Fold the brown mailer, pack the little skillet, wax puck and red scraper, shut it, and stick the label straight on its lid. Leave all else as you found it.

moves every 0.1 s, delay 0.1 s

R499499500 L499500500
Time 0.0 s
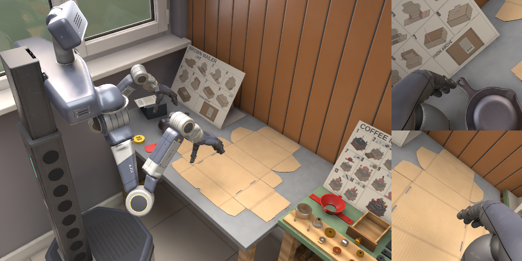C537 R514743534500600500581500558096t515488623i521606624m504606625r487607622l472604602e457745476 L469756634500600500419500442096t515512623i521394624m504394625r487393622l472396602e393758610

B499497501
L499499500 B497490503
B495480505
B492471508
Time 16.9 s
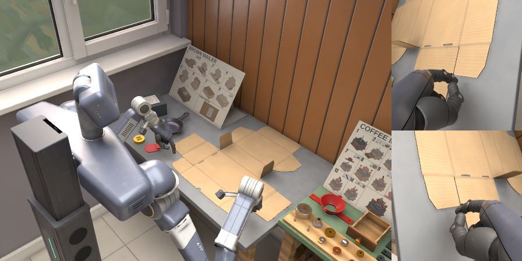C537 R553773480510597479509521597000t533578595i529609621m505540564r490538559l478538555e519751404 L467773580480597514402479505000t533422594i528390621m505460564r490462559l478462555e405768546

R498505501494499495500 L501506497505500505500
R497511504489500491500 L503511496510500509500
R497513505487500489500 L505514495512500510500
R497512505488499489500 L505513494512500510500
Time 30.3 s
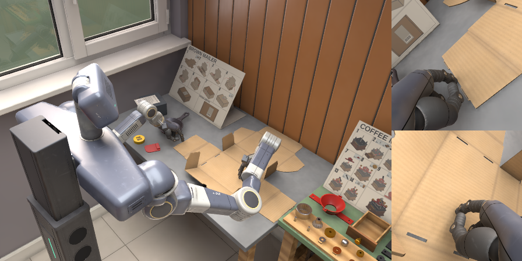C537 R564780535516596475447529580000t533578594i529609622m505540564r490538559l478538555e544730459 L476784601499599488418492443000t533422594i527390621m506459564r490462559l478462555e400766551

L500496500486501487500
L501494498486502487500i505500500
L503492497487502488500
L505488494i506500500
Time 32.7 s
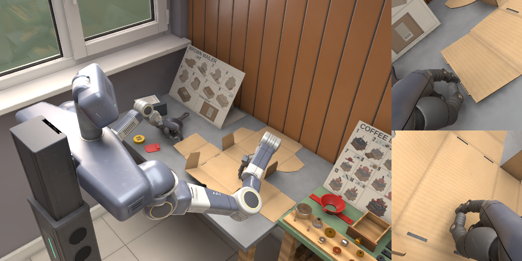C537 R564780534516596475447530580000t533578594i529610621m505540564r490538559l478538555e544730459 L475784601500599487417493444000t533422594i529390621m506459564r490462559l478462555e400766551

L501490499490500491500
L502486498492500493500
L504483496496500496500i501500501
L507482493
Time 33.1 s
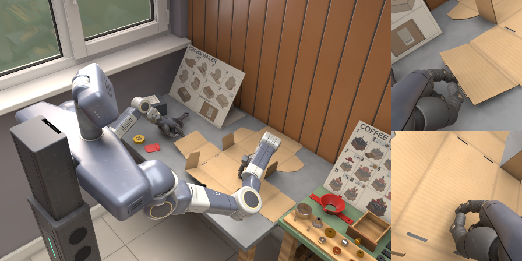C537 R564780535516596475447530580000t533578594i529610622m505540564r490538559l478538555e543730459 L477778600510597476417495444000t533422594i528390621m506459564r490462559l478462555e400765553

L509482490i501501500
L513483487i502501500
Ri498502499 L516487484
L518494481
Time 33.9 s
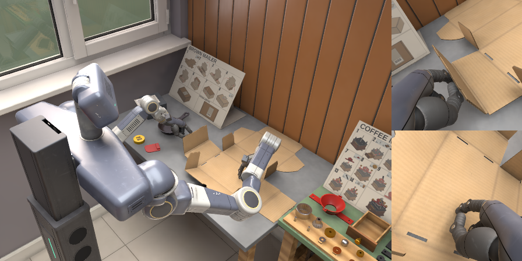C537 R564780534516596475447530580000t533578594i529610621m505540564r490538559l478538555e543730459 L490772586511597476417495444000t533421594i528390622m506459564r490462559l478462555e406764553

Ri498502500 L521503477502501502500i503500499
L521498478503501503500e511495506
L520495479504501504500e513493509
L518494480504500505500i502500500e516492509
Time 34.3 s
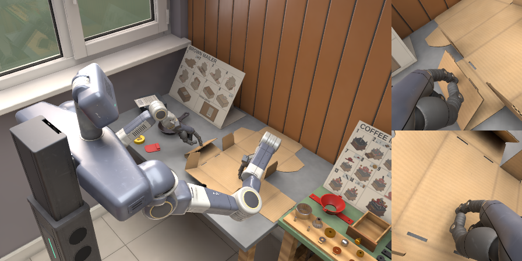C537 R564780534516596475447530580000t533578594i529610621m505540564r490538559l478538555e544730459 L499771576506598481417494444000t533422594i529390621m506459564r490462559l478462555e411763555

L514494484504500504500i501501500
L498492503503501503500i501500500
L480489522i499499500
L467487527501500501500i498499500
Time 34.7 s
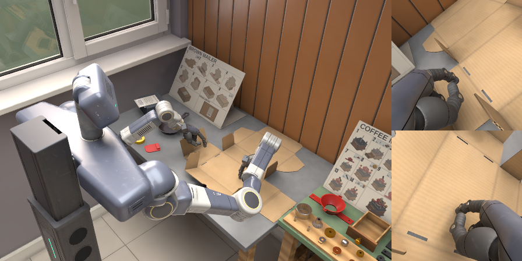C537 R564780534516596475447529580000t533578594i529611621m505540564r490538559l478538555e544730459 L498767577502599485417493444000t533422594i531390621m506459564r490462559l478462555e413760558

L462485523502500502500
L459483514503502503500
L458481503504506503500
L466483487505511503500e483500501
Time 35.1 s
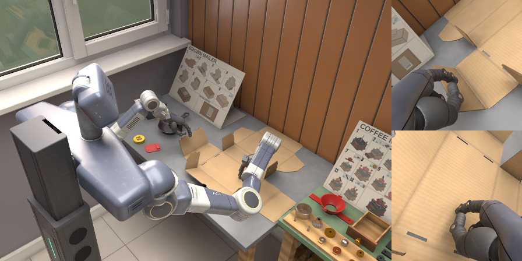C537 R564780534516596475447529580000t533578594i529610622m505540564r490538559l478538555e544730459 L479760583498599490415493447000t533422594i529390621m506459564r490462559l478462555e405761558

L476485472504515502500
Ri497502499 L485487463504517500500
L494490460504516498500
L513497461504510496500
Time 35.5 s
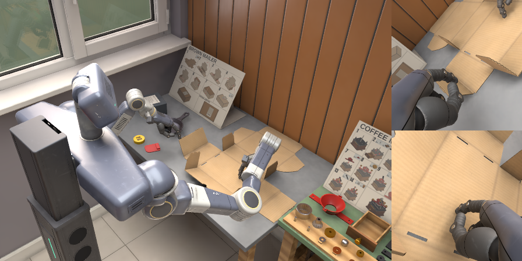C537 R564780534516596475447530580000t533578594i529610621m505540564r490538559l478538555e543730459 L472754569498600498405497468000t533422594i529390621m506459564r490462559l478462555e402762556

Ri497501499 L531504465504504493500
L540508470503500491500
L542509473503498490500
Ri497500500 L543509474503497490500e512506489
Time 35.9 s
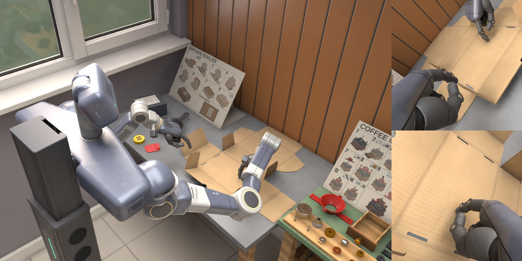C537 R564780534516596475447530580000t533578594i529610620m505540564r490538559l478538555e543730459 L488756555510599504405511470000t533422594i529390621m506459564r490462559l478462555e407766550

L543509474503496490500e512504491
Ri498500501 L543510474503496490500
L544510474503497489500
L544510474503497489500
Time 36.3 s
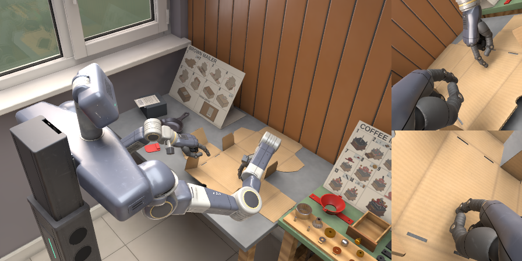C537 R564780535516596475447530580000t533578594i529610621m505540564r490538559l478538555e543730459 L508760543524597510410526466000t533422594i529390621m506459564r490462559l478462555e414767546

L540509476503497490500
Ri498501500 L525506485502498494500
L508502496501499497500
hold
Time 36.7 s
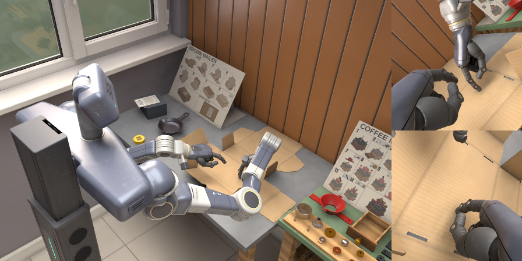C537 R564780534516596475447529580000t533578594i529610621m505540564r490538559l478538555e543730459 L520762536532594514413535464000t533422594i529390621m506459564r490462559l478462555e419767544

hold
Ri497501501
hold
Ri497501500 L500501501
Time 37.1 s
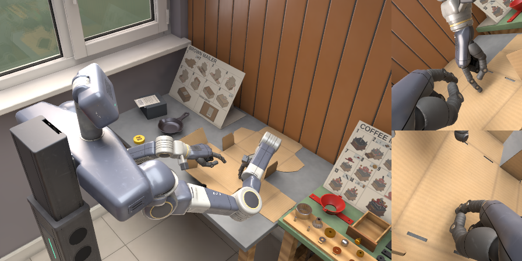C537 R564780534516596475447529580000t533578594i529610622m505540564r490538559l478538555e544730459 L519762537533593514414536464000t533422594i529390621m506459564r490462559l478462555e418767544

Ri497497501 L500501502
hold
Ri497499500
hold
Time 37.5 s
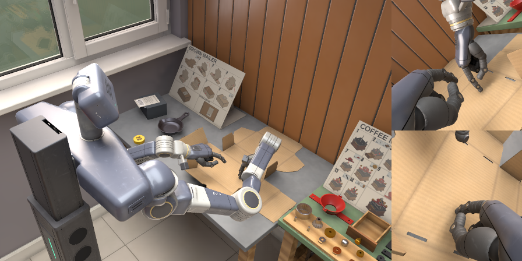C537 R564780535516596475447529580000t533578594i529609622m505540564r490538559l478538555e543730459 L519763537533593514414536464000t533422594i529390621m506459564r490462559l478462555e418767544

hold
Ri497502499 Lt500502503i500500501m500501501
Lt499516516i498501502m500503512r500501503l500501501
Lt493547531i495503503m499490541r500501528l502504514
Lt489572527i493504502m499458556r498480556l500495539
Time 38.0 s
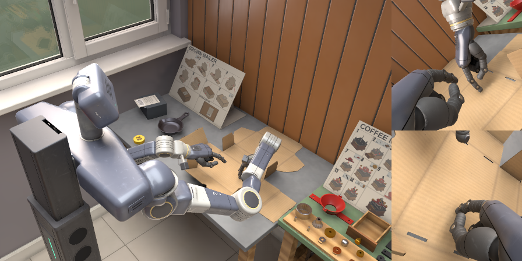C537 R564780534516596475447529580000t533578594i529610621m505540564r490538559l478538555e544730459 L519763537533593514414536464000t532431605i528390622m506462572r490463561l478463556e418767544

Lt486570512i495504502m498435545r497436556l496460551
Lt488545499i497502501m499446519r498436533l493429530
Ri497500500 Lt493523495l495444508
Lt497509497m500490499r500483498l496471493
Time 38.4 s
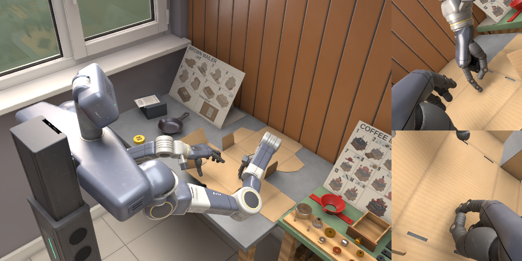C537 R564780534516596475447529580000t533578594i529610621m505540564r490538559l478538555e544730459 L519763537533593514414536464094t517506625i521394624m504400626r488405624l474411609e418767544

Lt499504499r500491498l499491496
hold
hold
L498519498e488507492
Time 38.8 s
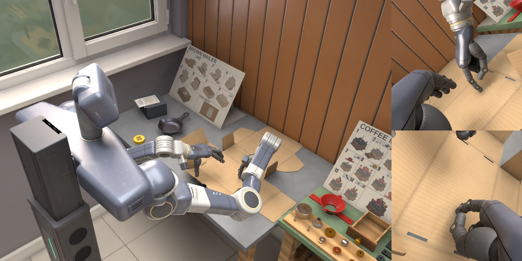C537 R564780534516596475447529580000t533578594i529610621m505540564r490538559l478538555e543730459 L519763537533593514414536464096t515513623i521394624m504394626r488394622l472397603e418767544

L497535497500499499500e477513481
L500532500
L505520504
L509503507500500502500
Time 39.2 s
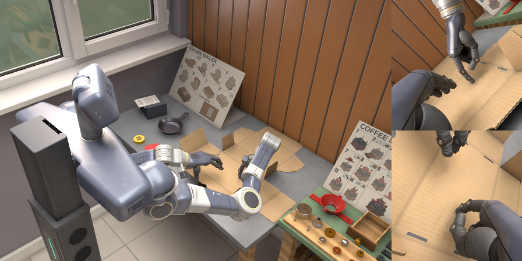C537 R564780534516596475447529580000t533578594i529610621m505540564r490538559l478538555e544730459 L519774537534593514414537464096t515512623i521394624m504394625r488393622l472397603e411771538

Ri498500501 L511490510498500505500
L514486513496500509500
L517486516495500512500t499496501
Ri498501500 L521489519494500514500t498494502
